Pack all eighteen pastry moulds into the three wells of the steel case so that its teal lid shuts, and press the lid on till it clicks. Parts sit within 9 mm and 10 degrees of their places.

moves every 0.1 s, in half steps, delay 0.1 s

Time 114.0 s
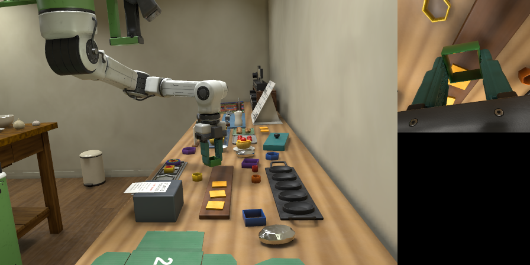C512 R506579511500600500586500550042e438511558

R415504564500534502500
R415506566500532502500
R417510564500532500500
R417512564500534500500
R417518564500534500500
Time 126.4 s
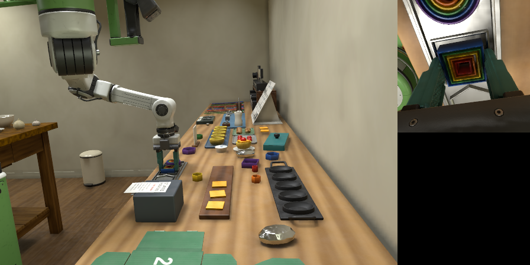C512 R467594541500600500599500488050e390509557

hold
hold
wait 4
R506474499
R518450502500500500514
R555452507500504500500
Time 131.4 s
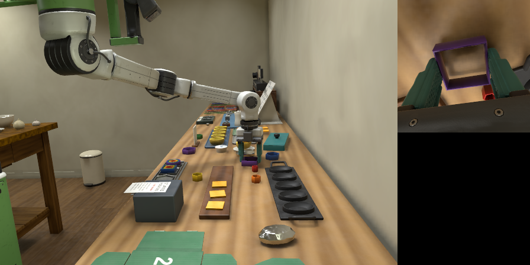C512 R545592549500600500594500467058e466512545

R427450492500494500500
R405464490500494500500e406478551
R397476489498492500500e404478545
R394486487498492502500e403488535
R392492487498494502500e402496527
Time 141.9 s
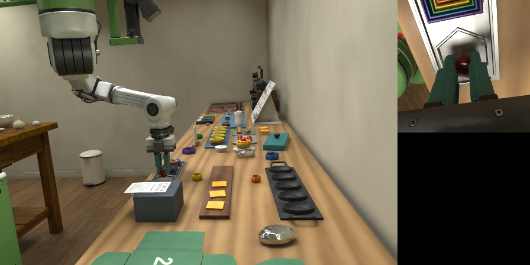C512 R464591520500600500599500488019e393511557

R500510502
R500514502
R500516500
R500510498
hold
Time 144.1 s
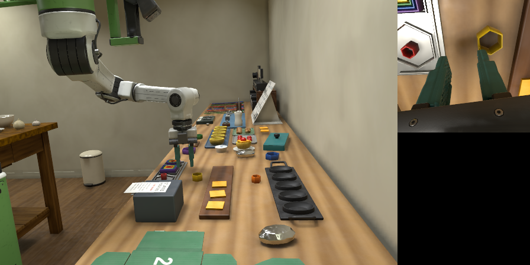C512 R486584516500600499600500504036e414514559

R599496481502480500500
R599498481500480498500
R599500481500478498500
R601500481500478498500
R601504479500478500500
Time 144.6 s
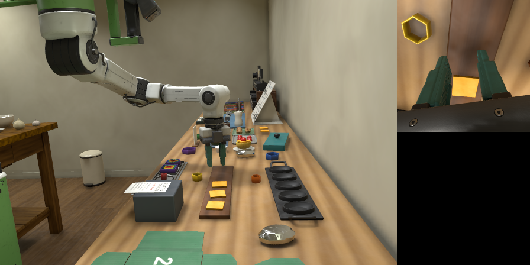C512 R513583511500600500597500524036e441519555

R599506481500480500500e589498462
R599510481502480498500e585496458
R595514484502478498500e578500455
R573520487500478498500
R545520492500480498500
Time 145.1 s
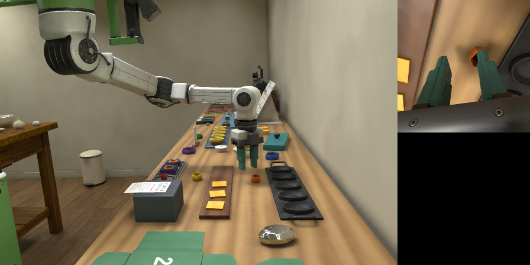C512 R539586506499600500591501542036e464519543

R522512498
R508504499502496498500
hold
hold
hold
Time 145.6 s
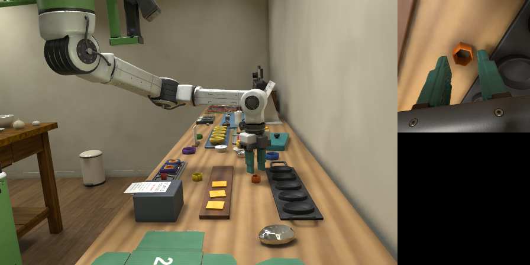C512 R543589505500600500587500549036e469521539

hold
hold
R498498502
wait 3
R498514500500492500500
R498530498498486500500
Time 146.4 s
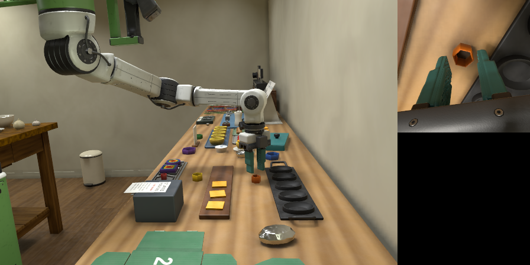C512 R543589505500600500587500550036e469521540

R498534498498488500500
R498526500500496500500
R500514500
hold
hold
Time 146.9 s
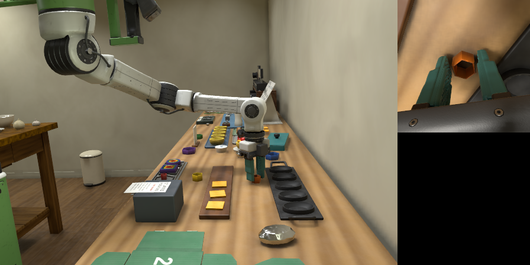C512 R543595505500600500584500555036e468525538

R498498500500500500487
hold
hold
hold
hold
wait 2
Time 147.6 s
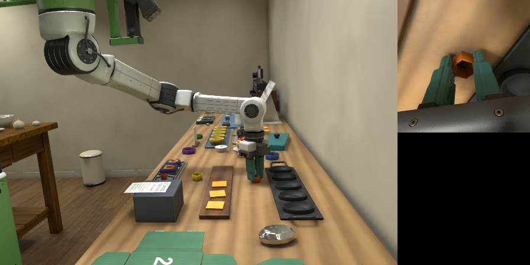C512 R543595505500600500584500555027e468525538

hold
R500500500500500500494
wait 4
R500500498
hold
hold
hold
R500474500
R492450501
R459446510500510500500e467476535
R421462517500520500500e438480550
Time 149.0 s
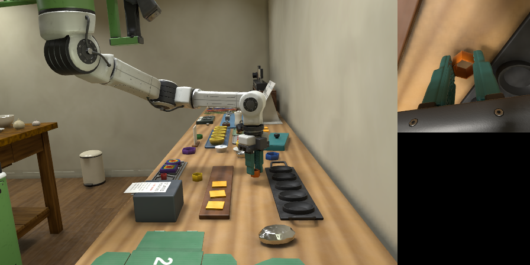C512 R541589505500600500584500554027e468523540

R401474521500522500500
R395482519500524502500
R395488519500524502500
R395490519500524502500
R395494519498524502500e405488533
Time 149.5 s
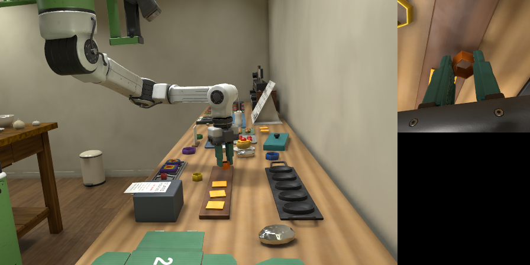C512 R515583511501600500593499536027e447520552

R395496521498524502500e402482529
R395498521500524500500
R395500519500524500500
R395502521500524502500
R397504521500524502500
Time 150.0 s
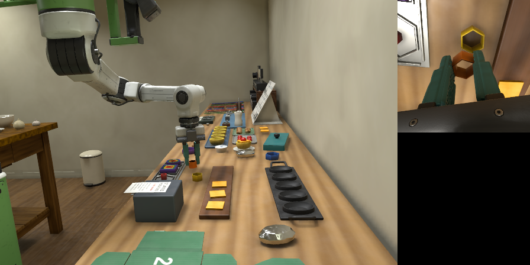C512 R488582516501600500599499514027e420516559

R397510519500524502500
R403514519500524500500
R433518514500524500500
R466520507498522500500
R488514501500514502500
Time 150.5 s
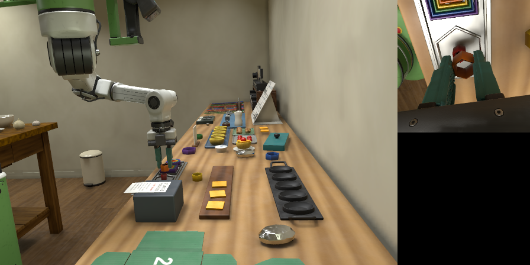C512 R465586521501600500600499492027e393510557

hold
R500500500500500500500
hold
hold
R500502498500502500500
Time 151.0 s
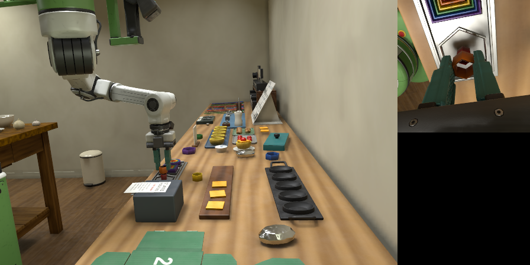C512 R464587521500600500599500488027e392510557

R500506498
R500518500
R500530500
R500530500
R500524500
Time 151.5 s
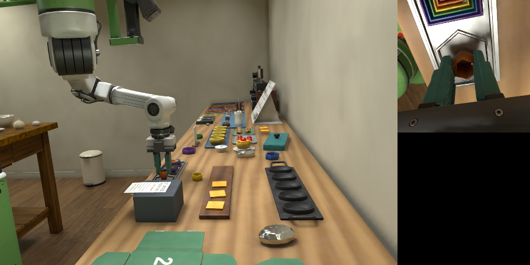C512 R464592521500600500599500487027e392512557

R500512500
hold
hold
R500502500500500500510
R500502500500500500508
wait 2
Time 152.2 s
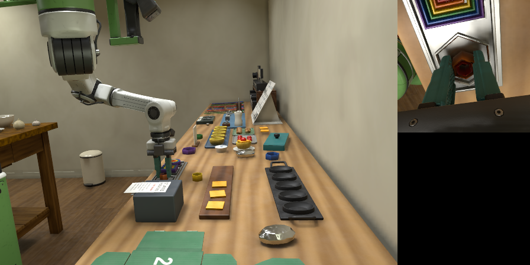C512 R464594521500600500599500487029e393513556

hold
hold
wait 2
R500476500
R506454499500500500514
R534450497
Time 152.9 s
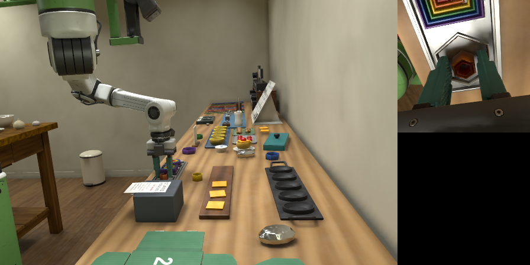C512 R464593521500600500599500487035e393513557

R562458495500496500500
R580474493
R588488492500496500500
R590504492500496500500
R584516493500494500500
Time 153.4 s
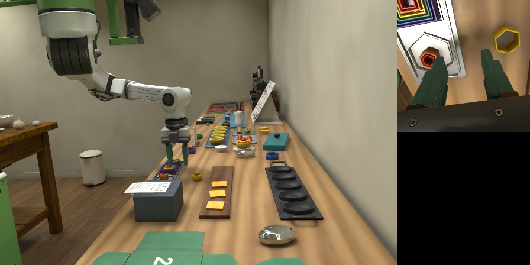C512 R480584519500600500599500489048e410511560

R560524495
R534526497500496498500
R514516499
hold
R500500500
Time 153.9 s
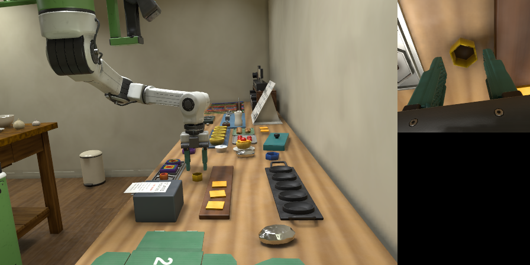C512 R494589518500600499600500493049e423516558

hold
R498502500500498500500
R498514500500494500500
R498528500500490500500
R500532500500492500500
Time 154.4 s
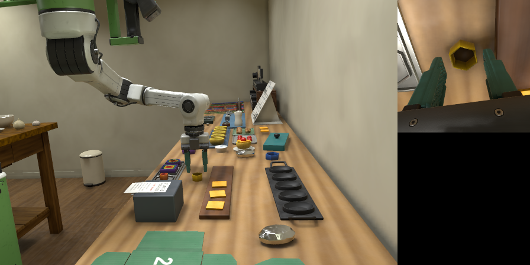C512 R494591518500600500600500496049e423517558

R500526500
R500514500
hold
hold
R500498500500500500482
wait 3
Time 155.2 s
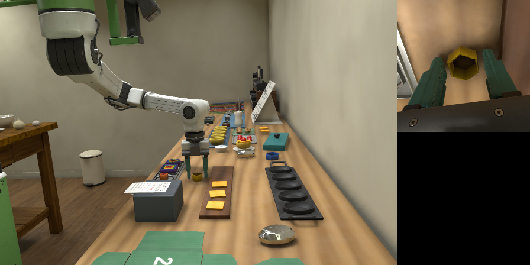C512 R494595518500600500600500499049e422520557

hold
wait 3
R500500500500500500494
hold
hold
R494478499
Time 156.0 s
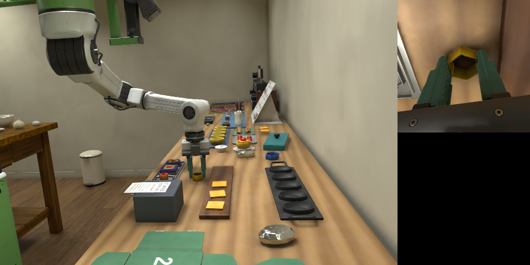C512 R494595518500600500600500499035e422520557

R486458499
R460450504500502500500
R434456504500506500500
R418466505500506500500
R412478504500508502500
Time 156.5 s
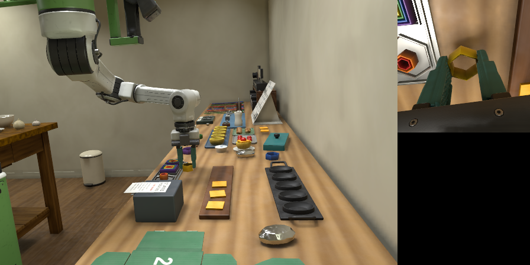C512 R484585519501600500600499496035e414515559

R410494504500508502500
R416506505500508500500
R444518503500506500500
R474522502500506502500
R494516499
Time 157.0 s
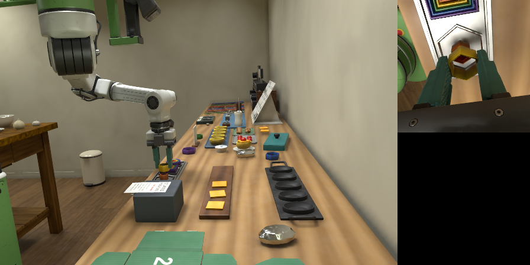C512 R464586520500600500599500489035e393510557

R498504500500502500500
hold
hold
hold
R500502500
R500504500
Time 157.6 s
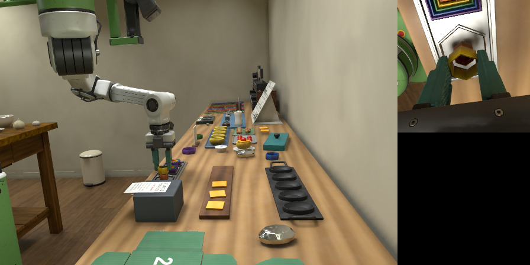C512 R464587520500600500599500488035e392510557

R500508500500502500500
R500510500
R500512500
R502512500
R500510500
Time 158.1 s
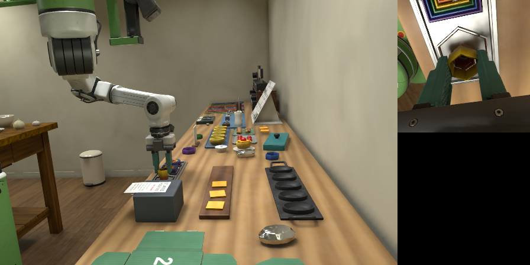C512 R464590520500600500599500487035e392511557

R500510500
R500510500
R500512500
R500512498
R500510498
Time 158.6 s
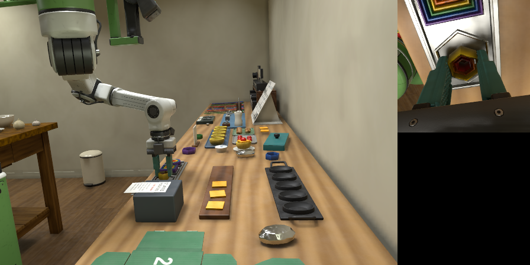C512 R464593520500600500599500487035e393513556

R500506500
hold
hold
R500502500500500500510
R500502500500500500508
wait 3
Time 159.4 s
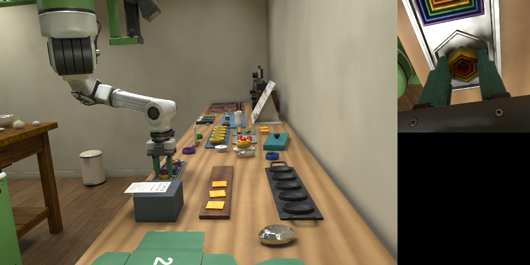C512 R464594520500600500599500487038e393514556

hold
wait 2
R498476500
R494450501
R474436504
R454436506
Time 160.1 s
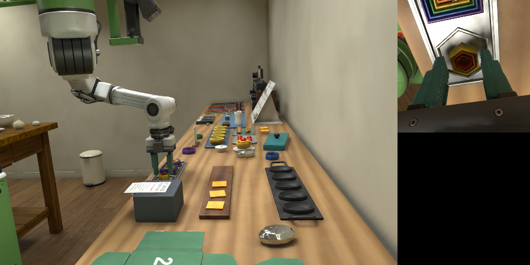C512 R464589520500600500599500487043e392511557

R454454504
R464476503
R480492502
hold
hold
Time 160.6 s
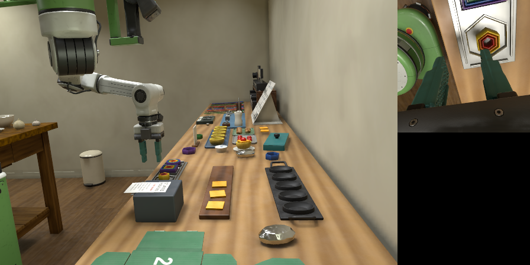C512 R454579521500600500599500487043e381502555

hold
hold
B500502500
B500506500
B500510500
B500514500
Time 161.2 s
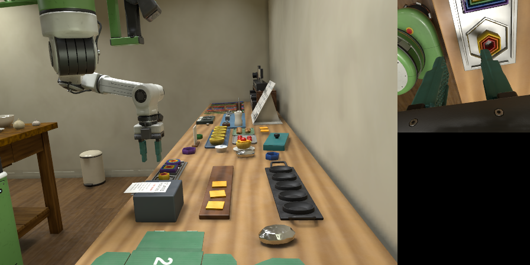C512 R454579523500600500599500487043e381502556

B500518500
B500521500
B500525500
B500529500
B500532501
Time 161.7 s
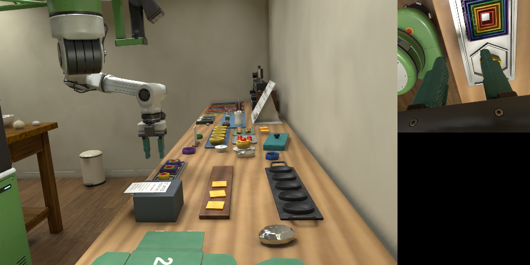C512 R456579535500600500599500487043e382502567

B500535501
B500538500
B500541500
B500544500
B500546500
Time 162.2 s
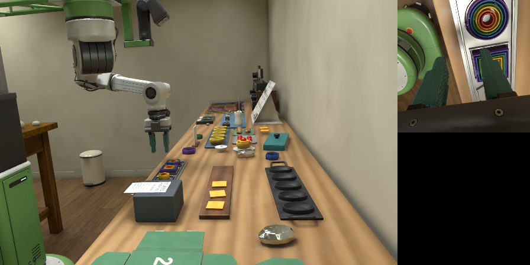C512 R458579556500600500599500487043e385502587

B499548501
B499550501
B500551500
B500552500
B500553501
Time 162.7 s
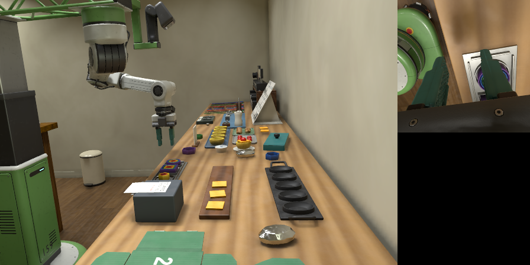C512 R461579583500600500599500487043e388502614

B500554501
B500554500
B500554500
B500554500
B500553500
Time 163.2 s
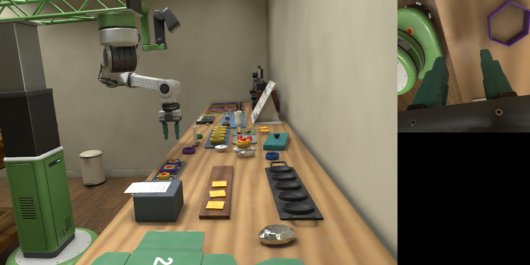C512 R465579614500600500599500487043e391502644

B500552501
B500550501
B500549500
B500548500
B500546500
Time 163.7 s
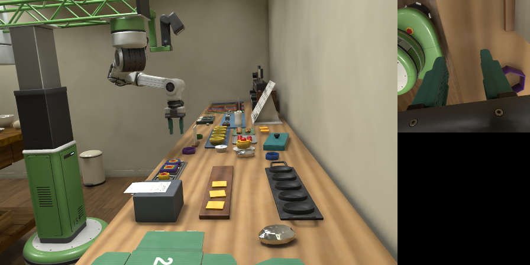C512 R468579642500600500599500488043e395502673

B500543501
B500540501
B499537500
B499534500
R500498500 B500531500
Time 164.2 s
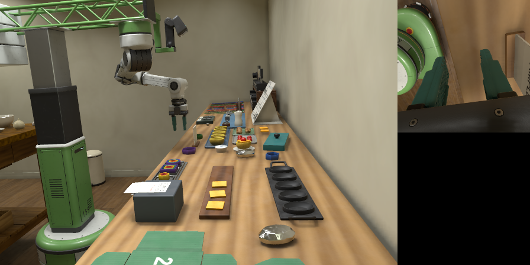C512 R471579665500600500599500488043e397502696

B500528500
B500525500
B500521500
B500517500
B500513500
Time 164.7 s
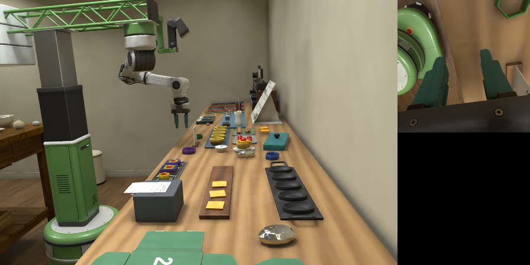C512 R472579679500600500599500488043e399502711

B500509500
hold
hold
hold
hold
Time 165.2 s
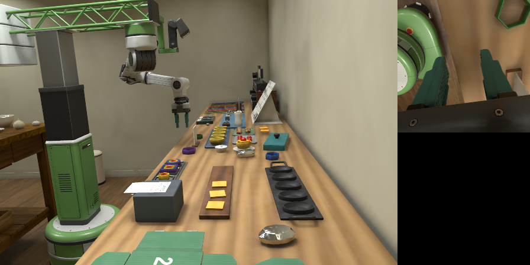C512 R473579682500600500599500488043e399502715

R513486507
R529476515500502500514
R550488526500514500500
R567506534500528500500
R572524538500536500500
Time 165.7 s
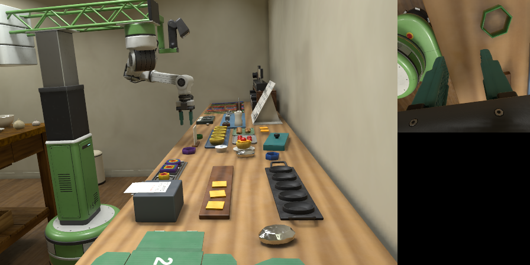C512 R480577686500600500598500481043e405500718

R565536534500536500500
R544538522500536500500
R523534512500534498500
R507520505500520498500
hold
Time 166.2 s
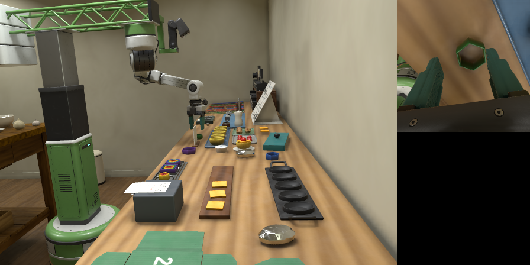C512 R493586692500600499587500451057e419503721

R500500500502502500500
hold
R500498500500500500500
hold
hold
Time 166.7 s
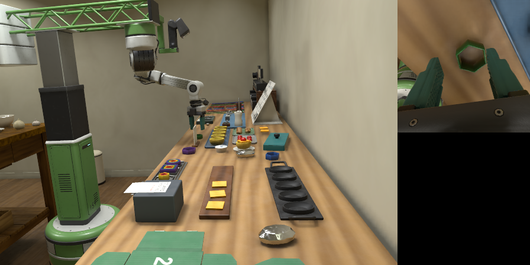C512 R493586693500600500586500450057e419503721

R503516484500496500500
R505534471500494500500
R504546478500496500500
R499544494
R498528500
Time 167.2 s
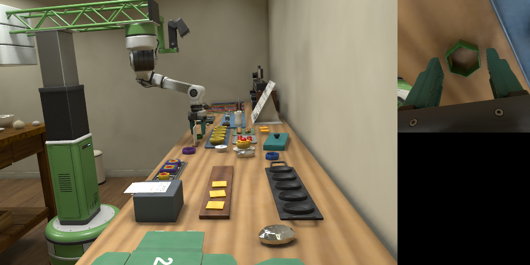C512 R494593689500600500588500452057e422508720

hold
R500500500
hold
R500498498500500500482
hold
R500500500
hold
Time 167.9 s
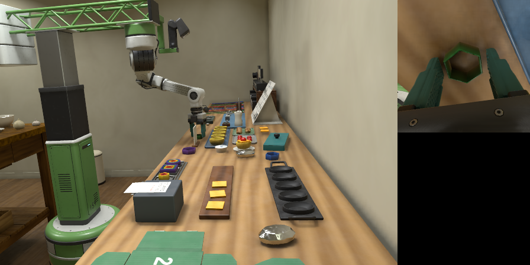C512 R493595689500600500588500452057e422510720

hold
hold
hold
hold
R500472500500500500494
R500440500
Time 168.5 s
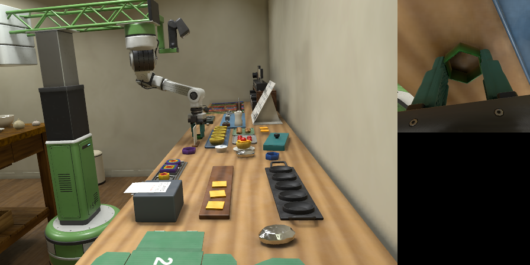C512 R494595689500600500588500452043e422510720

R500414500500498500500
R499402492500496500500
R502402472500494500500
R503410447500494502500
R505428425500494502500
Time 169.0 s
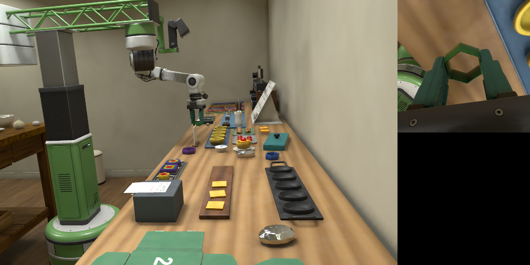C512 R494574686501600500589500455043e421498722

R504444409500494500500
R505458401498494500500
R505466397498494500500e595498502
R503474393
R500480392500496500500
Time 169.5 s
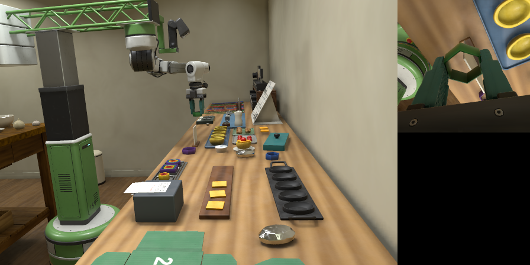C512 R495559663500600500592500460043e440494724

R500486392500494500500e634534468
R500490392500494500500e639540456
R498494392500494500500e643534439
R494496392500494500500e642526425
R492498392498494500500e634522408
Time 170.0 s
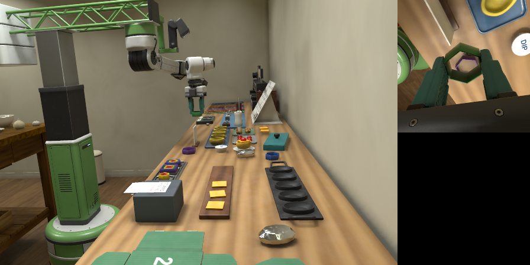C512 R495555634500600501593500464043e476501714

R490500390498494500500e627520396
R488502391500494500500
R484504393500494500500
R482508393498494500500e589504374
R480510393498494500500e575502369
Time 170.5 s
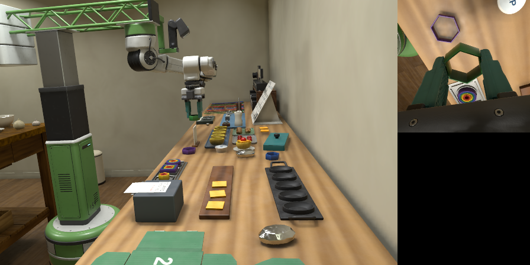C512 R492556605500600501595500469043e509507684

R478510393500494500500e560514364
R475512394500494500500e546518365
R473516396498496500500
R471516398498496500500
R469518398498494500500
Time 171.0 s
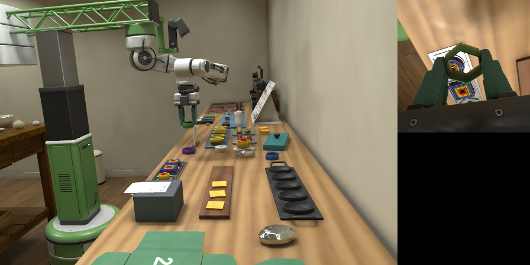C512 R486559576500600500597500474043e524509648

R467522399500494498500
R465524401500494500500
R465526401498494500500e484514393
R463530403498494500500e479512399
R463536405
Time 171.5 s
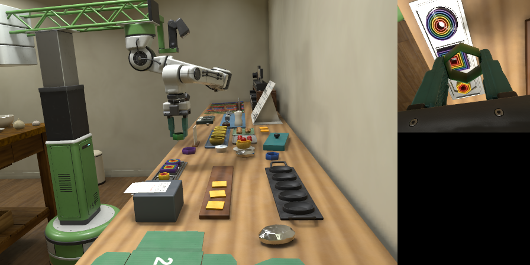C512 R477565549500600501598500480043e523515616

R464542407498496500500
R466548411498494500500
R467560419498494500500
R474568432498494498500e461524441
R484558459498494498500
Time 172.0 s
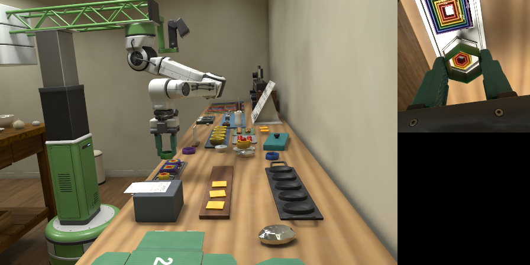C512 R467578525499600501599501484043e513521593

R494540482498496500500
R502520496
R502506500500498500500
hold
R500498500500500500500
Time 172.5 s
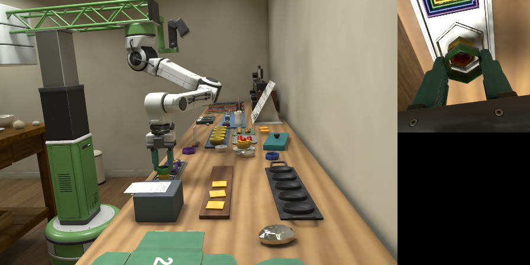C512 R465587519500600500599500488043e509524589

R500498500
hold
hold
R500498502
hold
R500498500
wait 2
R498500504
